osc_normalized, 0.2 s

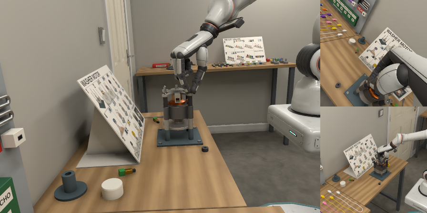R 512 45 994, 4 5 -100, 94 33 5, 0, tips 30 59 174, 24 75 176, 9 64 89, -15 61 80, -31 59 73. Base. Camera 599 871 1165, 2 -96 -27, -100 0 -6

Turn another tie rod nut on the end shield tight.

[0.000, 0.000, 0.000, 0.000, 0.000, 0.000, 1.00, -0.003, 0.015, -0.006, 0.000, 0.000, 0.000, 0.000, 0.000, 0.000, 0.000, 0.000, 0.000, 0.000, 0.000, 0.000, 0.000, 0.000, 0.000]
